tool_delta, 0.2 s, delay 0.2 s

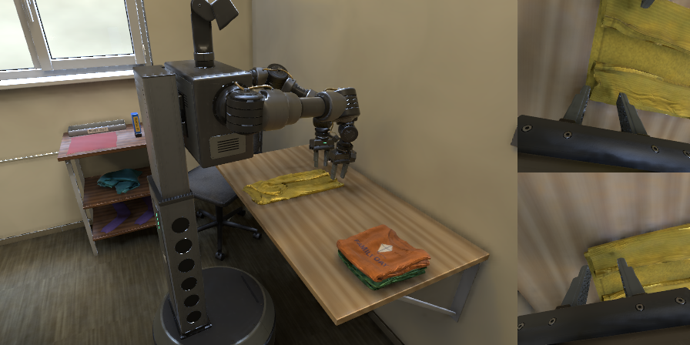R 341 673 1278, -10 99 1, -91 -9 -40, 42. L 288 673 1400, -1 98 -21, -92 -9 -38, 42. Base. Camera 723, -1 45 89, 100 1 0

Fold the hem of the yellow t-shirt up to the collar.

R500490516500500500500 L497489515501500500500 B500500500
